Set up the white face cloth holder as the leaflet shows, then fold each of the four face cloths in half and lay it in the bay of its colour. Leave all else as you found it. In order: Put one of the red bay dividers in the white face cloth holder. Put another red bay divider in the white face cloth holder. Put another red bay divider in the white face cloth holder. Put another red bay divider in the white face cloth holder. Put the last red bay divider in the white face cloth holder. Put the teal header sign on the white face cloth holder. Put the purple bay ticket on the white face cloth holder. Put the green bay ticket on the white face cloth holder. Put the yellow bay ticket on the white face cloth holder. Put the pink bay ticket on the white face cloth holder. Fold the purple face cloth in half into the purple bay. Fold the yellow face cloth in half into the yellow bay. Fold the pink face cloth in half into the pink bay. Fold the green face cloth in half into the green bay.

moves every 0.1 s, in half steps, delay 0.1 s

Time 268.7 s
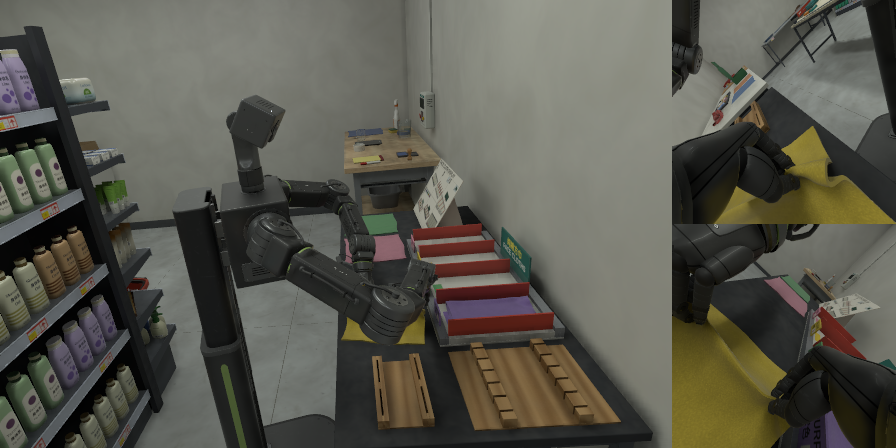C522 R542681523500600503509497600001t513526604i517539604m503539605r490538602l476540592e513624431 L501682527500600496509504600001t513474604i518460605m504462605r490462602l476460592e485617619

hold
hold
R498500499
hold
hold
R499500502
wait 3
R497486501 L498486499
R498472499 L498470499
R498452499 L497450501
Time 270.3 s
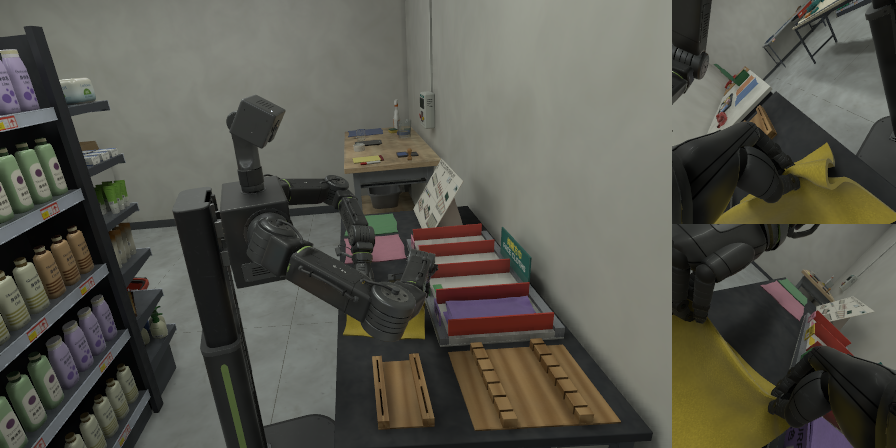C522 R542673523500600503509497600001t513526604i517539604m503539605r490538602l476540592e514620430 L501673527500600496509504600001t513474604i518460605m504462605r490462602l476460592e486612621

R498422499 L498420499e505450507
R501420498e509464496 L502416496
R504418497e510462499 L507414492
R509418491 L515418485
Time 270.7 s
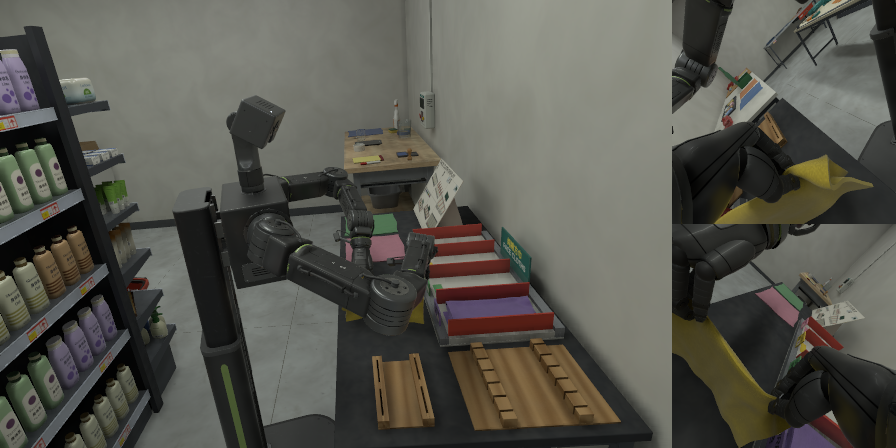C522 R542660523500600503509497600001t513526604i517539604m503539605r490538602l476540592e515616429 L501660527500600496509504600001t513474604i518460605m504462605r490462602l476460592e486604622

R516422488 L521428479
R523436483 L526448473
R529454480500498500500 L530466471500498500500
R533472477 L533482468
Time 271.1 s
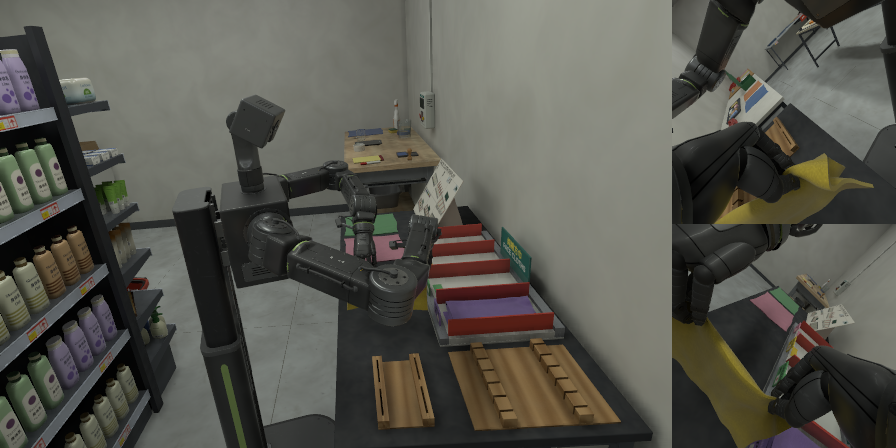C522 R544648521500600503509497600001t513526604i517539604m503539605r490538602l476540592e516610428 L504648524500600496509504600000t513474604i518460605m504462605r490462602l476460592e489598619

R537484475500496500500 L537490466503496499500
R540490472 L541492463
R544492470500496500500 L545492459503496499500
R549494465 L549494456501496498500
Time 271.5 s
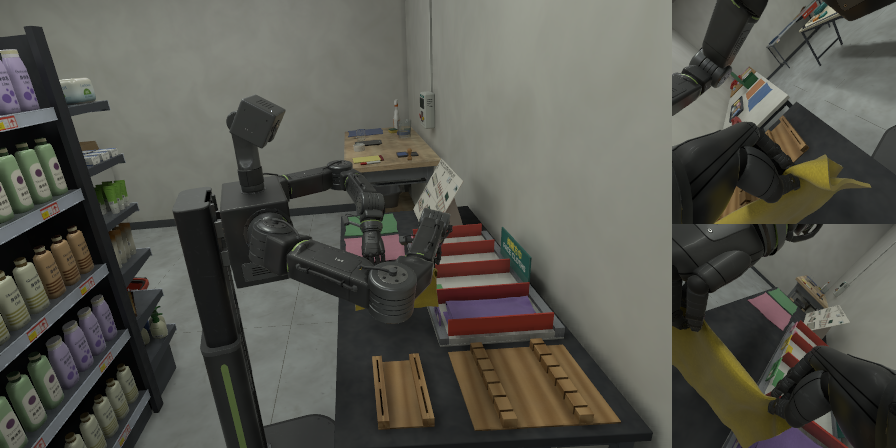C522 R551644517500600503507497600001t513526604i517539604m503539605r490538602l476540592e516609428 L510646519499600497507503600000t513474604i518460605m504462605r490462602l476460592e493597613

R553494463500496500500 L551494453501496498500
R557494458 L556496449501496498500
R563494457499496497500 L559496446501496498500
R567496453499496497500 L566496443501496498500e528498429
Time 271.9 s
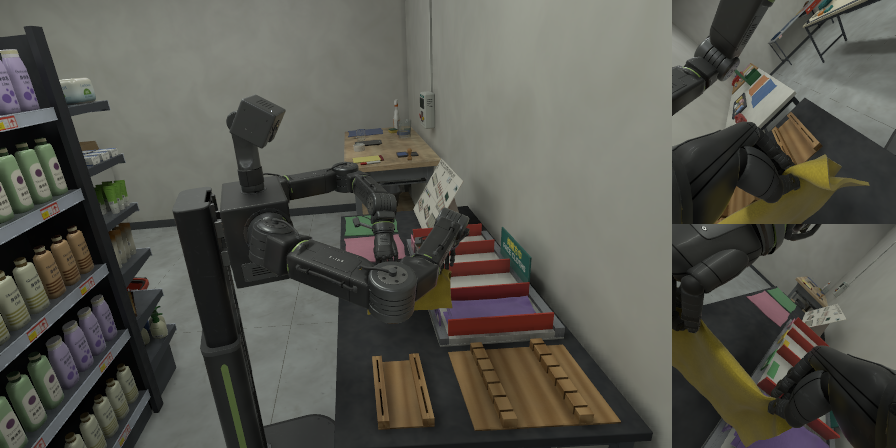C522 R559644511499600503505497600001t513526604i517539604m503539605r490538602l476540592e516608428 L519645511500600498505502600000t513474604i518460605m504462605r490462602l476460592e498597605

R573496451e513496518 L568496439501496498500
R576496448500496500500e516492525 L571496437501496498500
R577496447e519490531 L572496435501496498500
R570498452e521486532 L566498443501496498500
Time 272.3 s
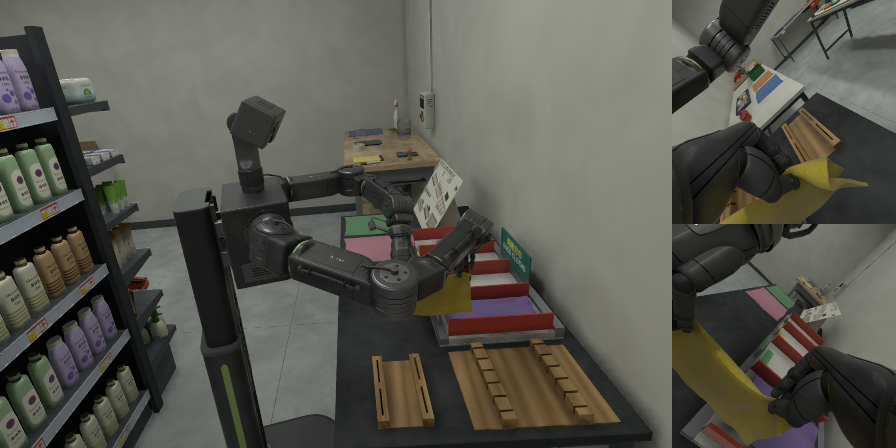C522 R571643503500600503503497600001t513526604i517539604m503539605r490538602l476540592e517608430 L530645502499600499503501600000t513474604i518460605m504462605r490462602l476460592e502597592

R555498462499498497500e520484529 L553498454501496498500
R534498475499498497500e513482518 L533498470
hold
hold
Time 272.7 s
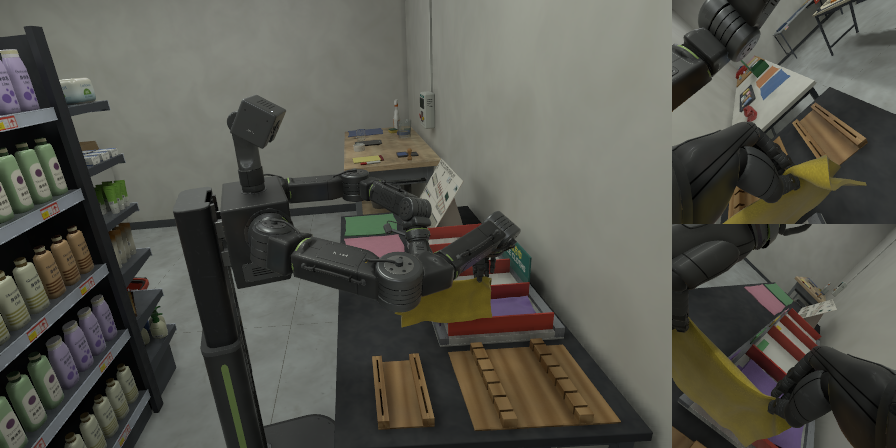C522 R581643496500600504501496600001t513526604i517539604m503539605r490538602l476540592e520606434 L540645493499600500502500600000t513474604i518460605m504462605r490462602l476460592e505598580

hold
hold
hold
hold
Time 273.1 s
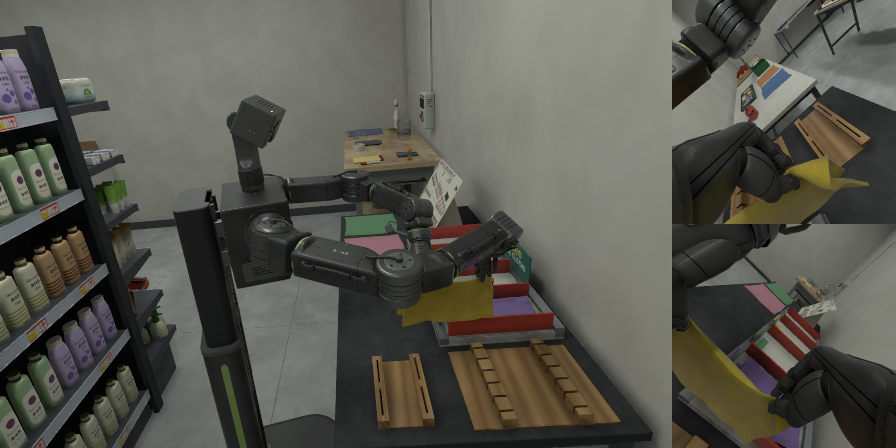C522 R582643496500600503501497600001t513526604i517539604m503539605r490538602l476540592e520605434 L541645493500600500501500600000t513474604i518460605m504462605r490462602l476460592e505598579

hold
hold
hold
hold
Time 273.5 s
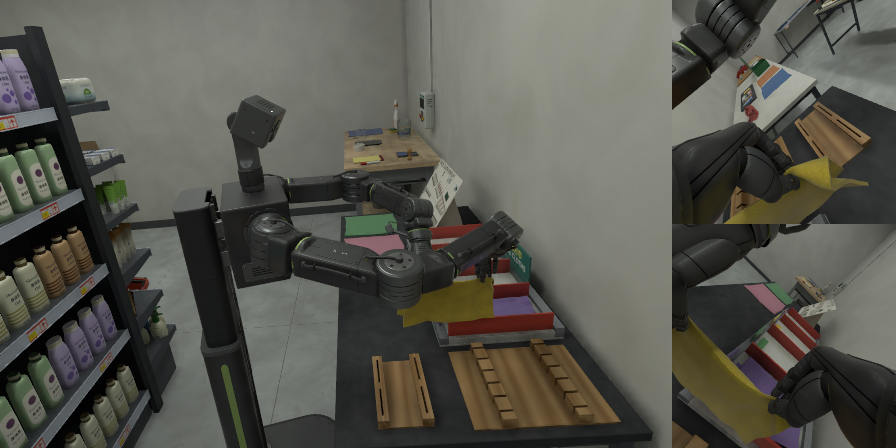C522 R582643496500600503501497600001t513526604i517539604m503539605r490538602l476540592e520605434 L541645492500600500501500600000t513474604i518460605m504462605r490462602l476460592e505598579

hold
hold
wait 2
B502503500
B508509500
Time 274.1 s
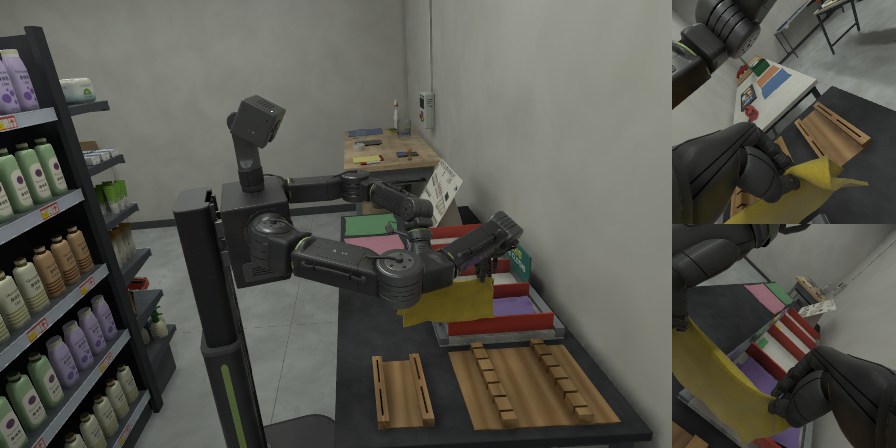C522 R582643496500600503501497600001t513526604i517539604m503539605r490538602l476540592e520605434 L541645492500600500501500600000t513474604i518460605m504462605r490462602l476460592e505598579

B515517500
B521525500
B527533500
B533540500
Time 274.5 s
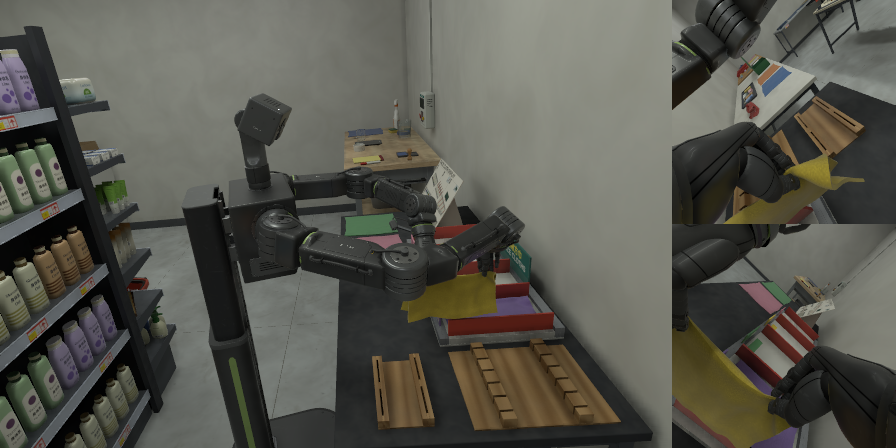C522 R587643505500600504501496600001t513526604i517539604m503539605r490538602l476540592e524605443 L546645502500600500501500600000t513474604i518460605m504462605r490462602l476460592e509598587

B537544500
B540548500
B542550500
B543551500
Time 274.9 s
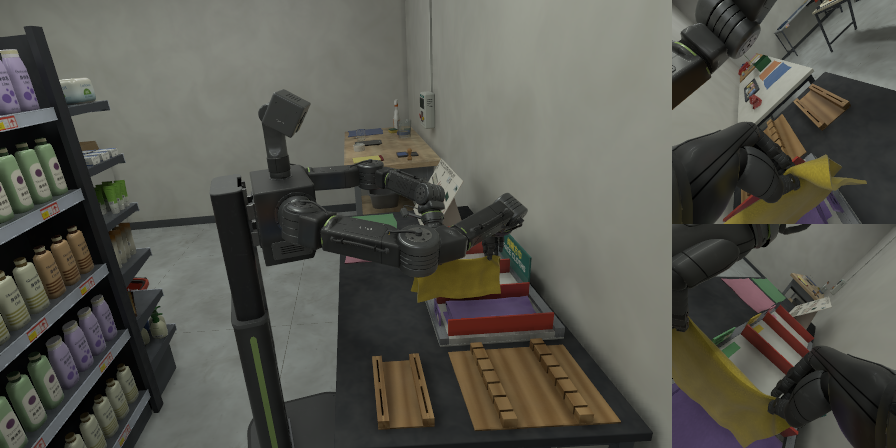C522 R598643529500600503501497600001t513526604i517539604m503539605r490538602l476540592e535605464 L557645525500600500501500600000t513474604i518460605m504462605r490462602l476460592e519598609

B542551500
B541550500
L496498500 B539547500
B536542500
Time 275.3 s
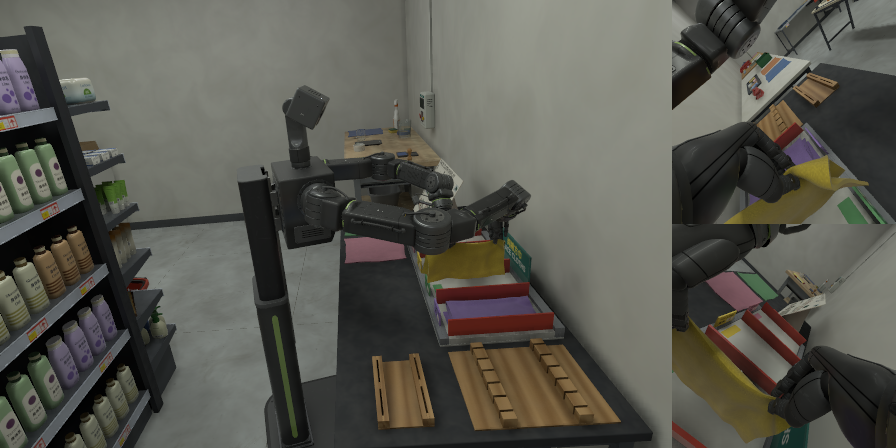C522 R611643554500600503501497600001t513526604i517539604m503539605r490538602l476540592e548605490 L570645551500600500501500600000t513474604i518460605m504462605r490462602l476460592e532598634

B531537500
B525531500
B519523500
B512515500
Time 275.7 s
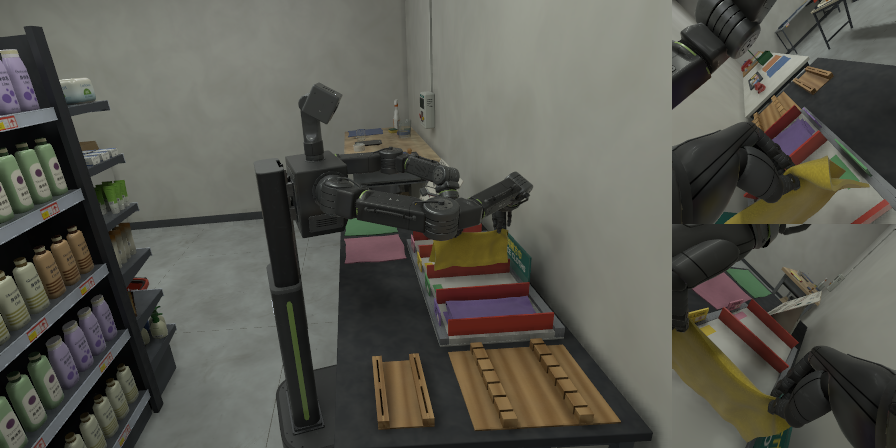C522 R620643572500600503501497600001t513526604i517539604m503539605r490538602l476540592e557605509 L579645569500600500501500600000t513474604i518460605m504462605r490462602l476460592e542598653

B506507500
hold
hold
hold
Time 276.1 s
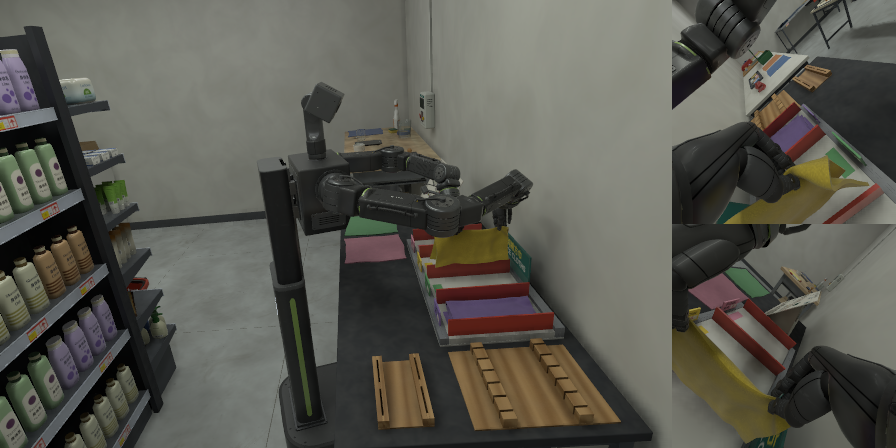C522 R621643575500600503501497600001t513526604i517539604m503539605r490538602l476540592e559605513 L580645572500600500501500600000t513474604i518460605m504462605r490462602l476460592e544597658

hold
hold
hold
hold
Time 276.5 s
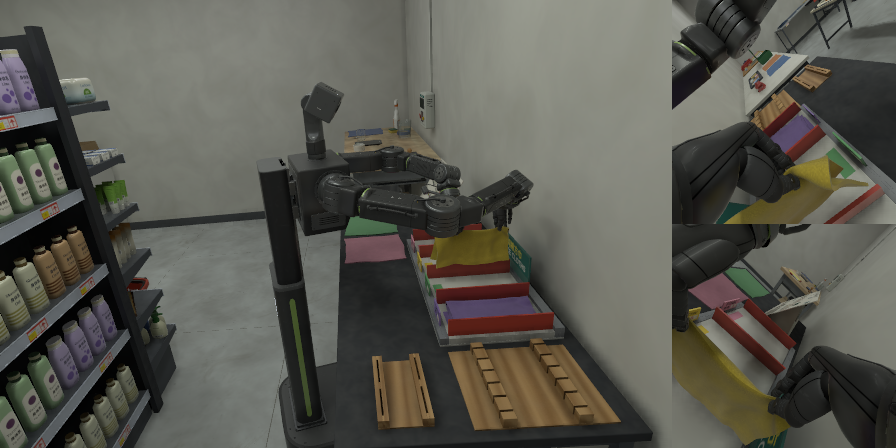C522 R622643575500600503501497600001t513526604i517539604m503539605r490538602l476540592e560605514 L580645572500600500501500600000t513474604i518460605m504462605r490462602l476460592e544598658

hold
hold
hold
hold
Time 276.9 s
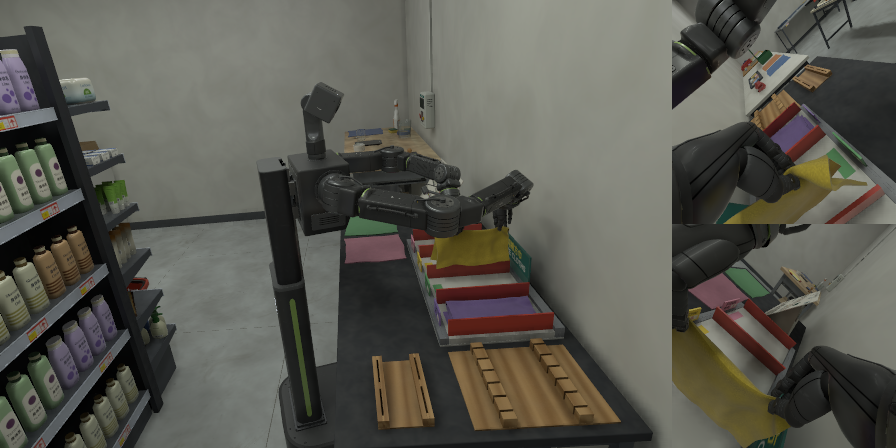C522 R621643575500600503501497600001t513526604i517539604m503539605r490538602l476540592e559605514 L580645572500600500501500600000t513474604i518460605m504462605r490462602l476460592e544598658

hold
hold
R496506495 L496504495
R496514491 L495512488
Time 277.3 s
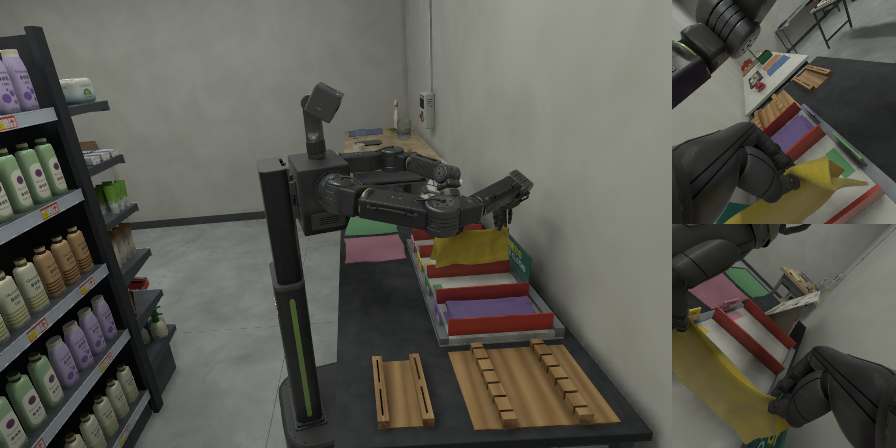C522 R621643575500600503501497600001t513526604i517539604m503539605r490538602l476540592e560605514 L580645572500600500501500600000t513474604i518460605m504462605r490462602l476460592e544598658

R496526486 L496524482
R496536486 L496534482
R497546494 L497544489
R497548505 L496548500
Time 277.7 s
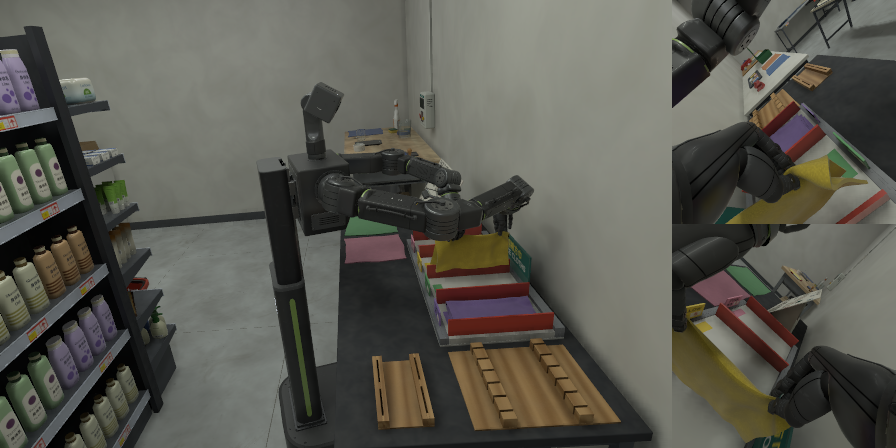C522 R621648573500600504501496600001t513526604i517539604m503539605r490538602l476540592e559606513 L580649569500600500501500600000t513474604i518460605m504462605r490462602l476460592e544600656

R497544519 L498546512498502499500
R496536532503502499500 L498540524
R497524542504502500500 L499532536496500498500
R498516549505500498500 L498524545496500500500
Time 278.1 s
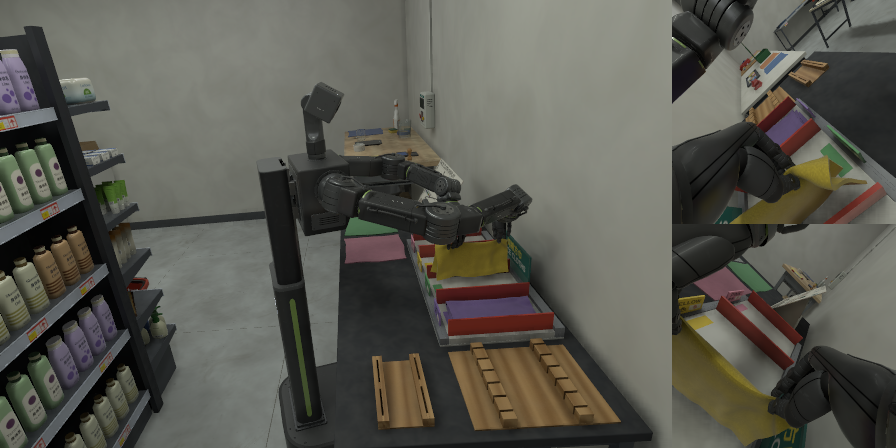C522 R621655575500600504502496600001t513526604i517539604m503539605r490538602l476540592e559610514 L580656571500600500502500600000t513474604i518460605m504462605r490462602l476460592e544604656

R498510554505500498500 L497516551496500500500e493512546
R498508554505500498500 L498510554496500500500
R498508554507500499500 L497508555494500499500
R499510552507500499500 L498508554493500501500
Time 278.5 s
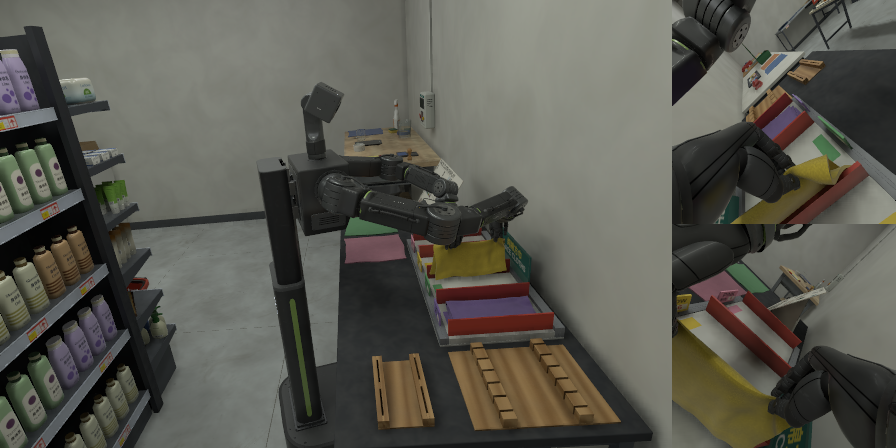C522 R622657584500600507502493600001t513526604i517539604m503539605r490538602l476540592e560612518 L580659578500600497502503600000t513474604i518460605m504462605r490462602l476460592e543607663

R497516551507500499500 L498512554493500501500
R498522549507500499500e508516534 L499516552490500501500
R497528546509500500500e507518533 L498522549490500501500
R497532542509500500500e505520532 L497528546488500500500
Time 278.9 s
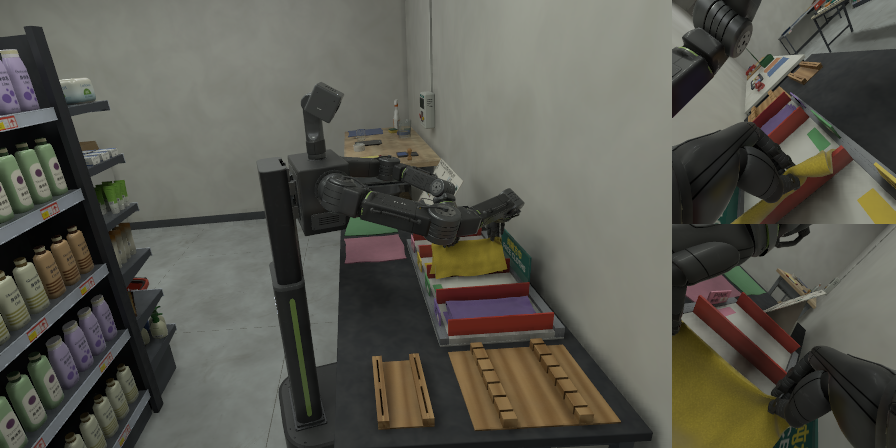C522 R622660592500599511502489599001t513526604i517539605m503539605r490538602l476540592e562614523 L581661586500600492502508600000t513474604i518460605m504462605r490462602l476460592e540610671

R498536538507500499500e503522531 L497534542488500500500
R498540533507500499500e501524530 L498538538491500500500
R497542530508500498500 L498540533491500500500
R498546529 L499542531491500500500
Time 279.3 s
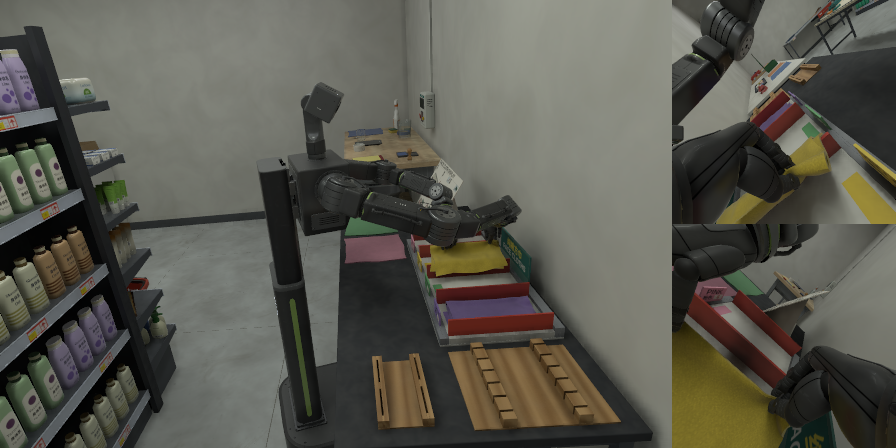C522 R622666598500599516501484599001t513526604i517539605m503539605r490538602l476540592e562618527 L580667593500599486502514599000t513474604i518460605m504462605r490462602l476460592e537615678

R498546529507502499500 L499544531488500500500
R498544529507502499500m502491495 L499544531488500500500
R497544530510500499500 L498544533487500499500e478538515
R496542532510500499500m502491495 L499542536487500499500
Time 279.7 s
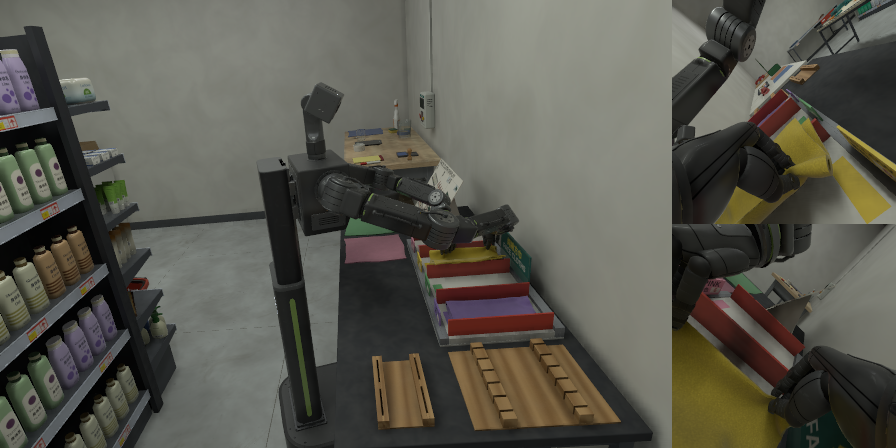C522 R622674602500598520502480598001t513526604i517539605m502539605r490538602l476540592e562622532 L581674597499598480502520598000t513474604i518460605m504462605r490462602l476460592e534622681

R497538535512500500500 L498538540487500499500
R498532538512500500500 L497532542487500499500
R497524535512500500500 L498522540488498500500
R497518530510500499500 L498516533489500499500
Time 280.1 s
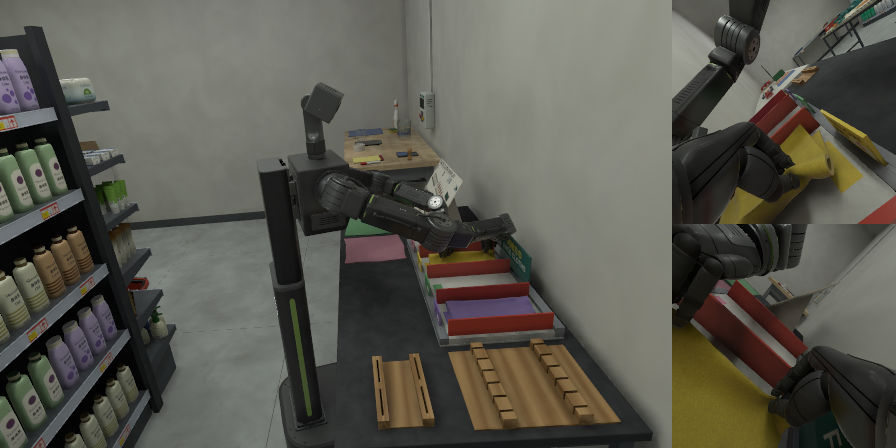C522 R622680608500597526502474597001t513526604i517539605m503539605r490538602l476540592e561627538 L581680603500596473502527596000t513473604i518459605m504462605r490462602l476460592e530628684

L497508521494500499500
R497504510
hold
hold
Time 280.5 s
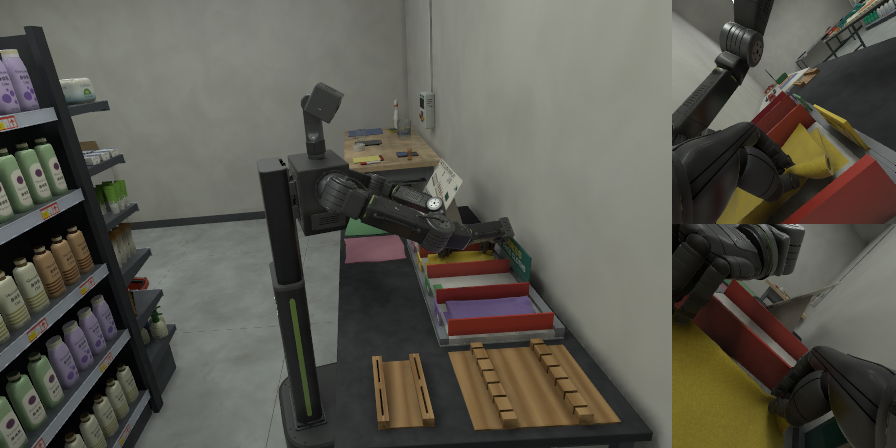C522 R622682611501596529501471596001t513526604i517540605m503539605r490538602l476540592e561629542 L581682606500595469502531595000t513473604i518459605m504462605r490462602l476460592e527631686

hold
hold
hold
R496496500
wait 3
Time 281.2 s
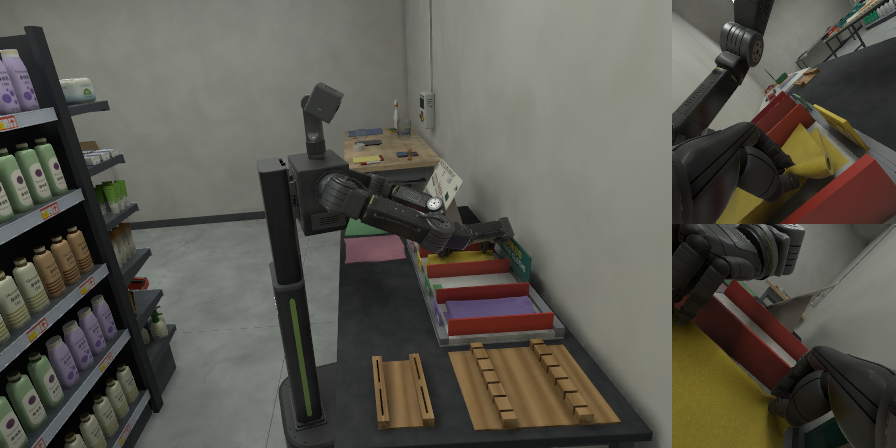C522 R622682611501596529501471596001t513526604i518540605m503539605r490538602l476540592e561629542 L581682606500595469502531595000t513473604i518459605m504462605r490462602l476460592e527631686

R497498501 L498500504502500501500
L499502506504500500500
R497500501 L499504511511500501500
R497500501 L499506515513500501500
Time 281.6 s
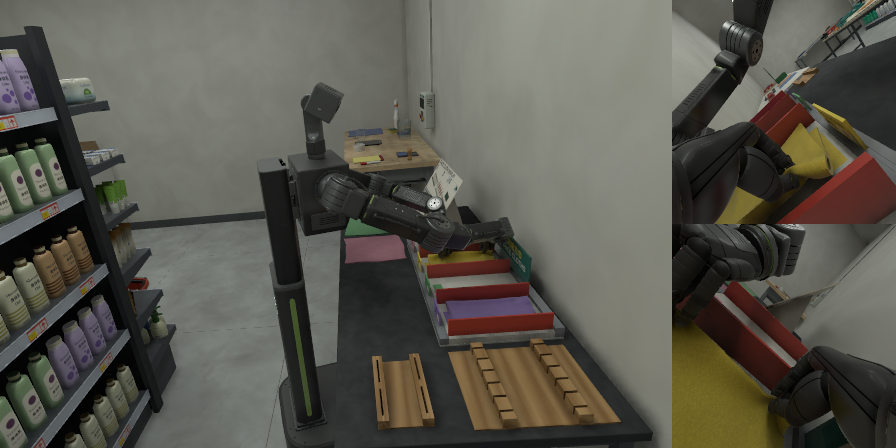C522 R622682612501596529501471596001t513526604i518540605m503539605r490538602l476540592e561629542 L581682607500596471502529596000t513473604i518459605m504462605r490462602l476460592e527630686

R497502501 L499506515513500501500
L498504512512500500500
L498502508
hold
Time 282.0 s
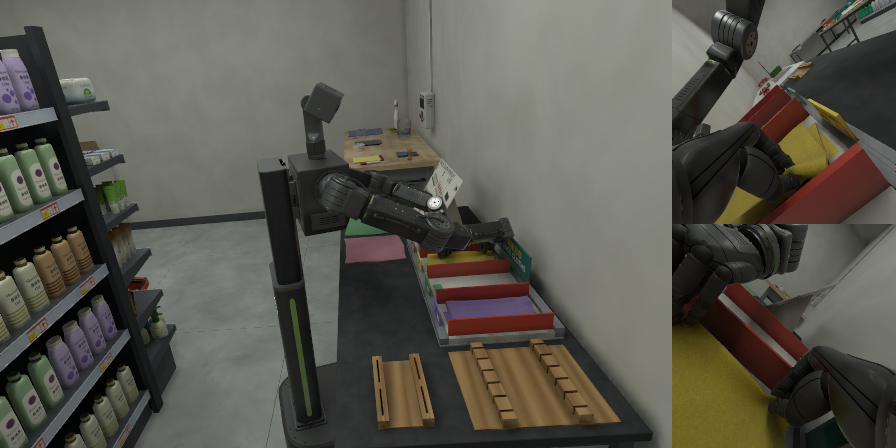C522 R622682612501596529501471596001t513526604i518540605m503539605r490538602l476540592e561629542 L581683609499597477502523597000t513473604i518459605m504462605r490462602l476460592e528628686

L497500501503500499500
hold
hold
hold
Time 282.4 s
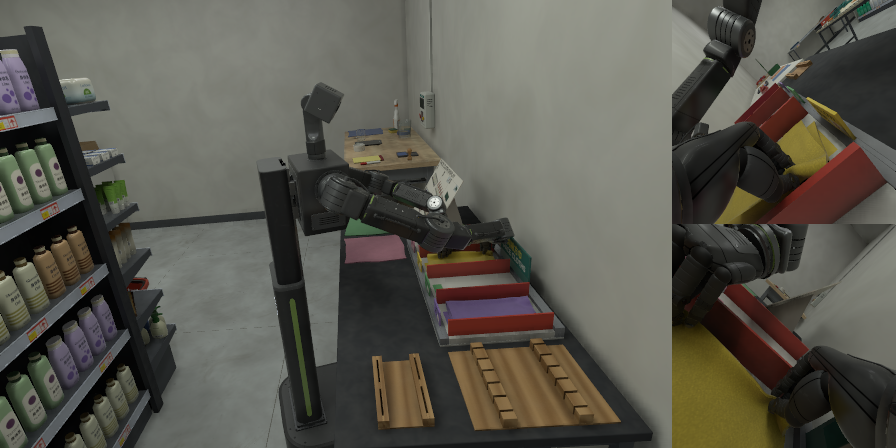C522 R622682612501596529501471596001t513526604i518540605m503539605r490538602l476540592e561629542 L581683610499598479502521598000t513473604i518459605m504462605r490462602l476460592e528628686

R498496499499500502500t503530487i498484492m502493496r500501500l500501500 L497494501t503469486i497517491m501507495r500499500l500499500
R496494498t501519494i499495497m501501498r499507501l499506501 L497490501t501481493i499504497m500498498r499494500l499494500
Rt500505499i500508500m500510500r500510501l500512501 Lt500495499i499493500m500489500r500488500l500489500
Rt499500500i500512501m498510500r500512500l500511500 Lt500501500i499488501m501489500r500487500l500487500
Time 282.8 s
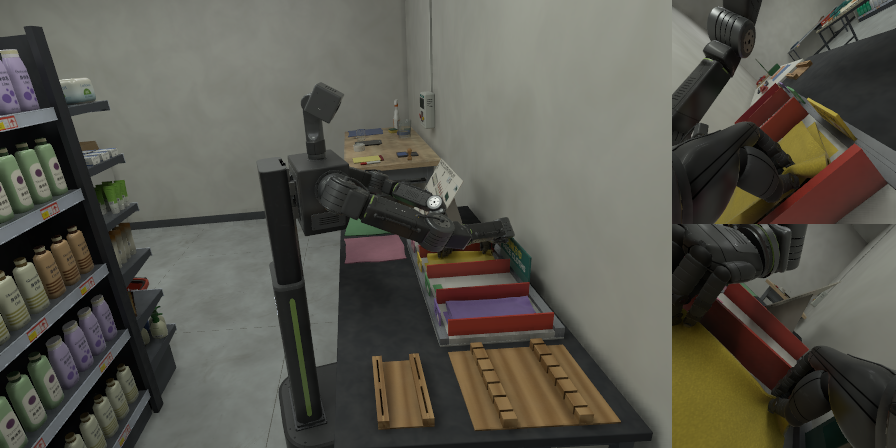C522 R622682612500596529502471596002t513527604i517541605m505542605r489542603l476543592e561629542 L581683610500598479502521598002t513472604i518457605m503459605r489459602l476457592e528628687

Rt499498500i501512500m498511500l500511500 Li499490500m501488501l500492500
Rt499496501i500509500m499507500r500506499l501504499 Lt500504500i500492499m500493500r500495500l500495500
Rt499498500i500503500m500503500r500503500l501503499 Lt500502500i500498499m500497500l501497500
Rt500499500 Li500501500
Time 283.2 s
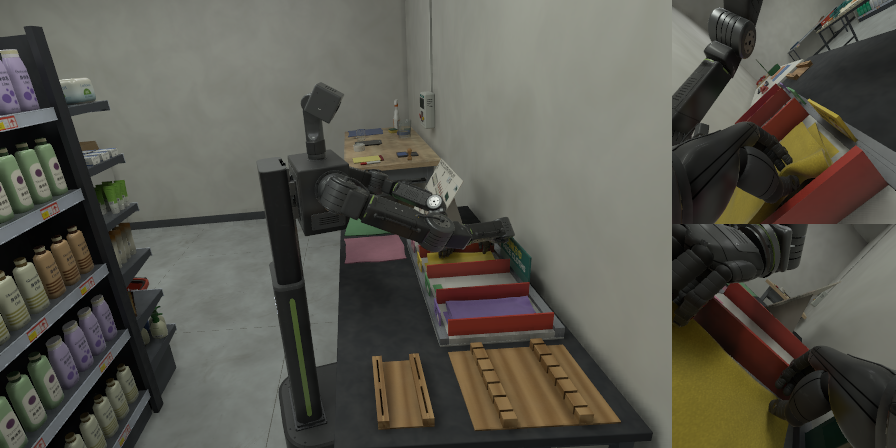C522 R622682611500596529502471596015t513526604i518554605m503554605r489552602l477554592e561629542 L581682610500598479502521598016t513474604i517446605m503446605r489447602l476447592e528627687

Ri500498500m500499500l500501500 Lm500501500
Rm500499500
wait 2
R498492499 L499492502
R498486499 L498486504
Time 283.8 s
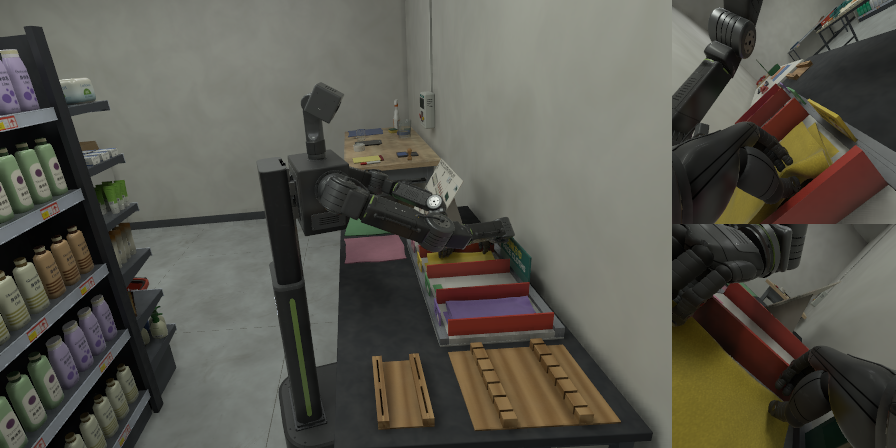C522 R622682611500596529502471596014t513526604i518553605m503553605r489553602l477555592e561629542 L581682610500598479502521598015t513475604i517448605m503447605r489447602l477445592e528627687

R496476498 L499476511
R495468497 L499470515
R495462497 L497466519
R496460498 L496464516e500478516
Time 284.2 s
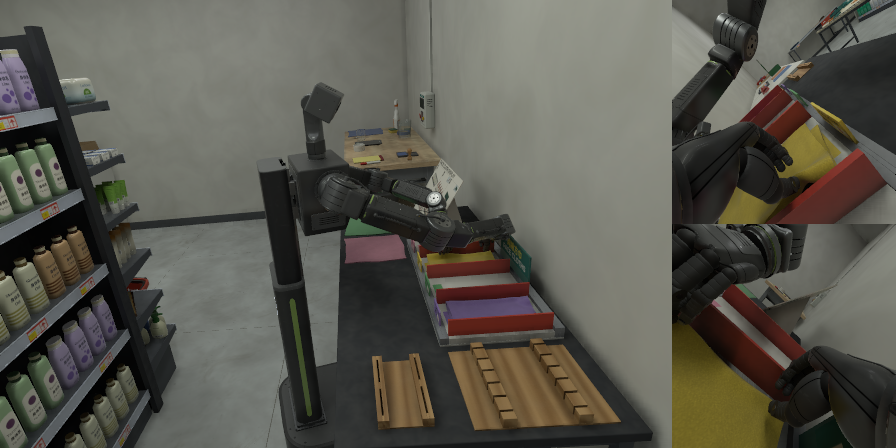C522 R622678611500596529502471596014t513526604i518553605m503553605r489553602l477555592e561628541 L581679611500598479502521598015t513475604i517448605m503447605r489447602l477445592e528626688

R498460499 L497462514
R498462499 L499462511
R497466501 L499466506
R496474500e506484494 L498472504
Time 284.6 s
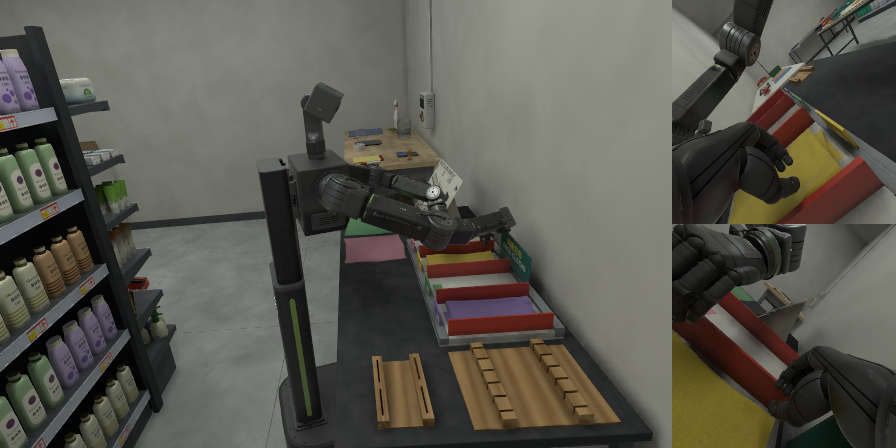C522 R622672611500596529502471596014t513526604i518553605m503553605r489553602l477555592e562626538 L581673614500598479502521598015t513475604i517448605m503447605r489447602l477445592e528623691

R496482500 L497482501
hold
hold
hold
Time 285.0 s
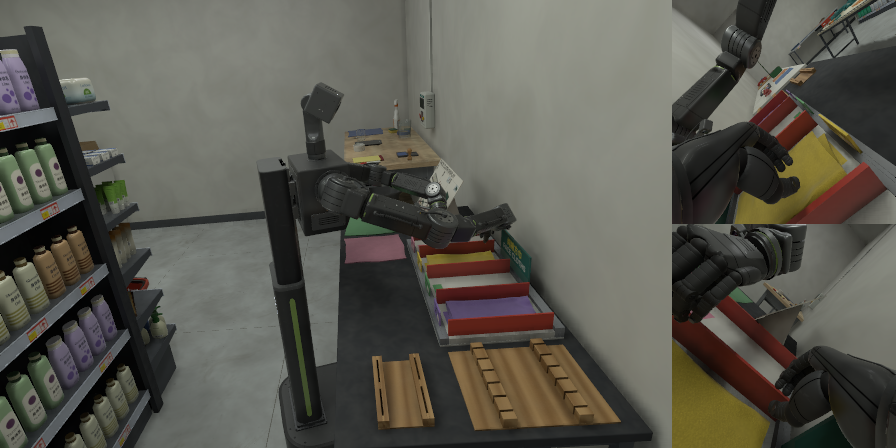C522 R622670611500596529502471596014t513526604i518553605m503553605r489553602l477555592e562624536 L581670614500598479502521598015t513475604i517448605m503447605r489447602l477445592e528621692

hold
R489488499t500494500i500506500m500506500r500506500l500506500 L489486499t500506500i500493500m500493500r500493500l500494500
R480480496t500488500i500512500m500512500r500511500l500511500 L480476496t500512500i500488500m500488500r500488500l500488500
R465476492496500498500t500488500i500512500m500512500r500511500l500511500 L461472492502500501500i500488500m500488500r500488500l500488500
R450480491494500499500r500508500l500508500 L448478487504500500500r500493500
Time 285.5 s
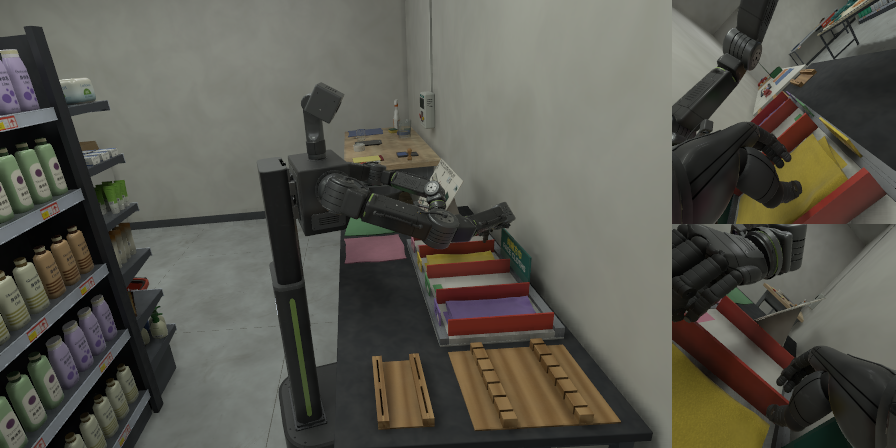C522 R621668611500596529502471596030t513518604i518560605m503561605r489561602l477562592e562623535 L580668613500598479502521598030t513482604i517439605m503439605r489439602l477437592e528620693

R441484491489500499500 L435484485509500500500t500503500e491474525
R434490491488500500500 L429488484511500501500
R432490490486500501500 L426490485512498500500
R428494490486500501500 L422494484511500501500
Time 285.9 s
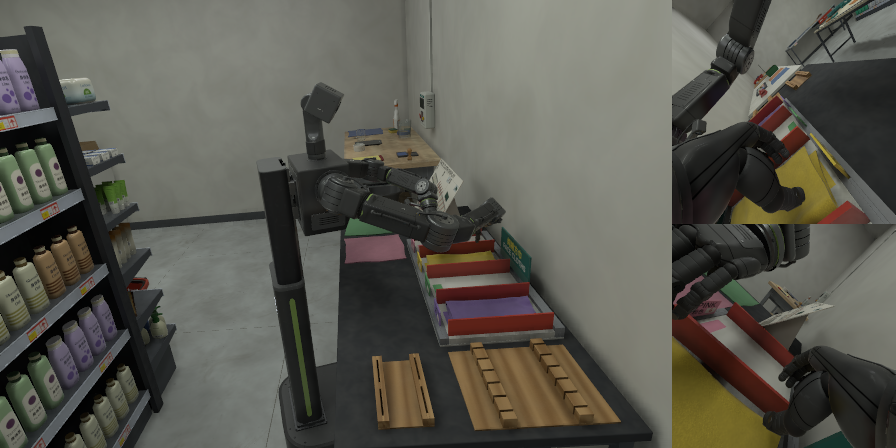C522 R612666609501597523502477597040t512513604i518566605m503566605r489566602l477568592e561621526 L570666611500599484501516599040t513487604i517434605m503434605r489434602l477432592e526616697

R426494489486500501500 L417494484511500501500
R425494491486498501500e491476463 L416494483511500501500
R422496492486498501500 L411494483512500500500
R420496492484498500500 L407496483512500500500e501474507
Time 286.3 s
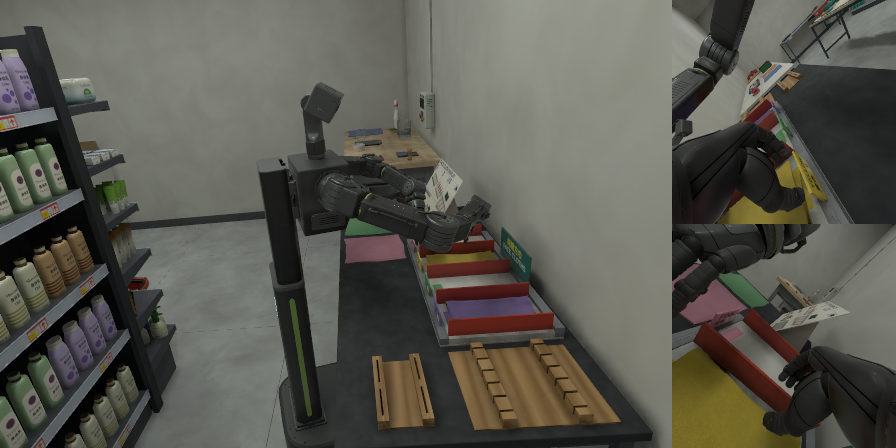C522 R600665607501599515502485599040t513513604i518566605m503566605r489566602l477568592e559618518 L557665609500599490501510599040t513487604i517434605m503434605r489434602l477432592e525613700

R416496490484500500500 L402498483511500501500e502478505
R415496492486500501500 L402498483511500501500
R424498493488500500500 L413498484509500500500
R438498493490498501500 L427498487
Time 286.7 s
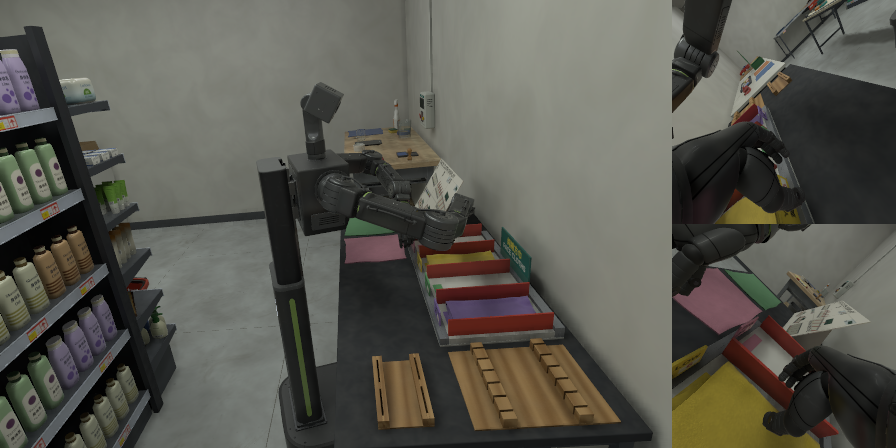C522 R587665605501600507502493600040t513513604i518566605m503566605r489566602l477568592e557615513 L542665606500600496501504600040t513487604i517434605m503434605r489434602l477432592e525609701

R459498496 L452498492504500500500
hold
R491500500
hold
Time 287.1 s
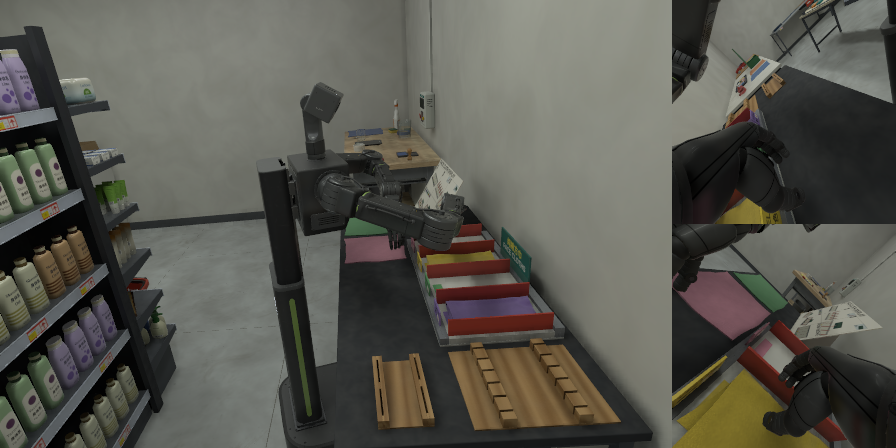C522 R581665604501600504501496600040t513513604i518566605m503566605r489566602l477568592e556614511 L535665605500600499500501600040t513487604i517434605m503434605r489434602l477432592e525609701

hold
hold
B499503500
B496510500
B493521500
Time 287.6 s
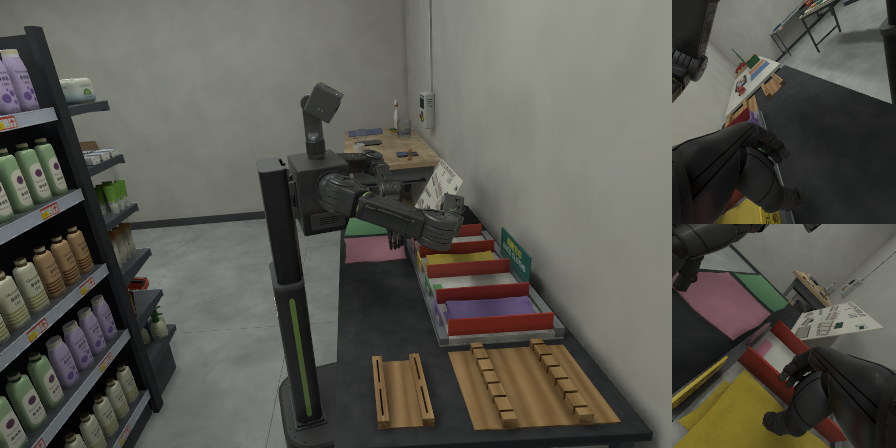C522 R581665604500600504501496600040t513513604i518566605m503566605r489566602l477568592e556614511 L535665605500600499501501600040t513487604i517434605m503434605r489434602l477432592e525609701

B489533500
B485543500
B482551500
B480557500
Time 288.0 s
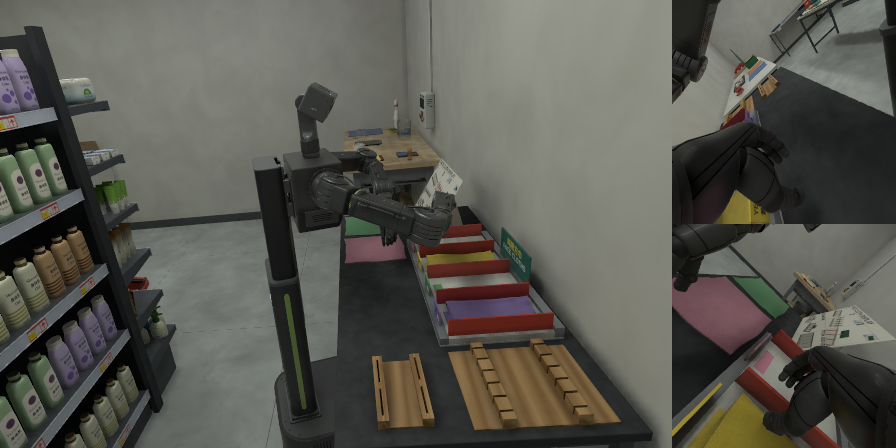C522 R574665616500600504501496600040t513513604i518566605m503566605r489566602l477568592e549614523 L528665616500600499501501600040t513487604i517434605m503434605r489434602l477432592e517609713

B479561500
B479562500
B479560500
B480557500
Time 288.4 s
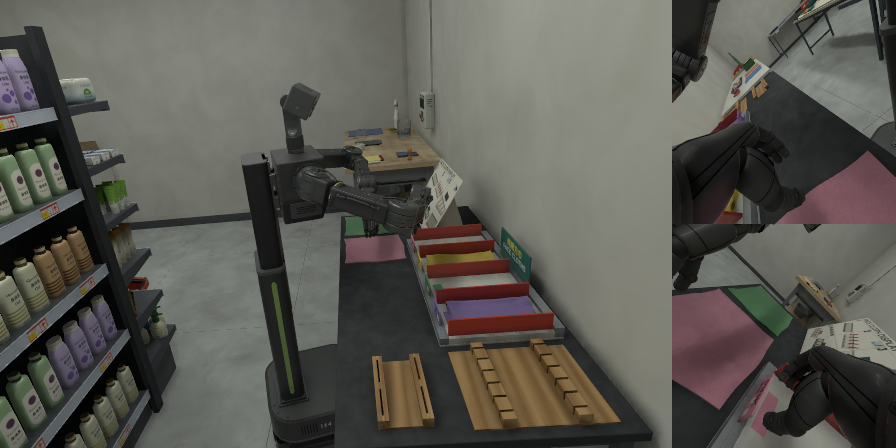C522 R559665639500600504501496600040t513513604i518566605m503566605r489566602l477568592e534614546 L513665640500600499501501600040t513487604i517434605m503434605r489434602l477432592e503609736

B482552500
B485545499
B488536499
B491526500
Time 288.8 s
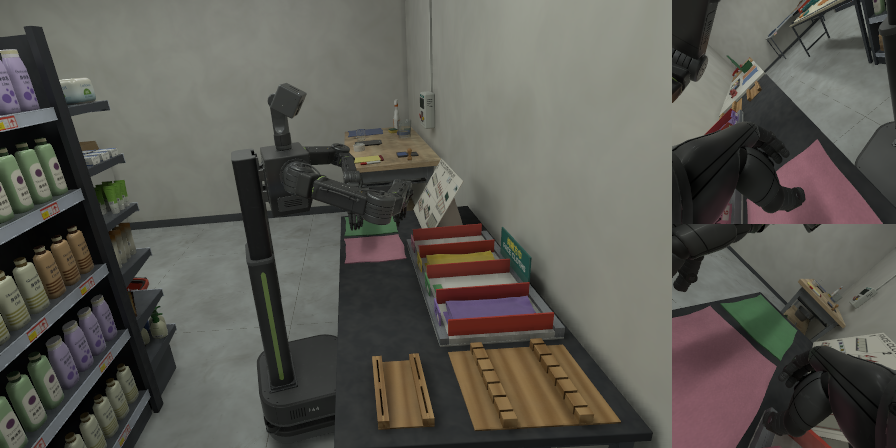C522 R546665660500600503501497600040t513513604i518566605m503566605r489566602l477568592e521614566 L499665661500600499501501600040t513487604i517434605m503434605r489434602l477432592e490609756

B495514500
hold
hold
hold
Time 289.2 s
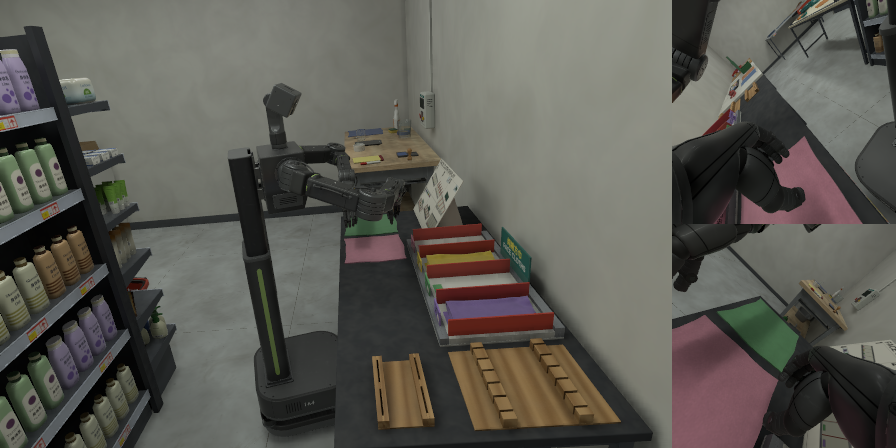C522 R541665667500600503501497600040t513513604i518566605m503566605r489566602l477568592e517614573 L495665667500600499501501600040t513487604i517434605m503434605r489434602l477432592e486609762

hold
hold
hold
hold
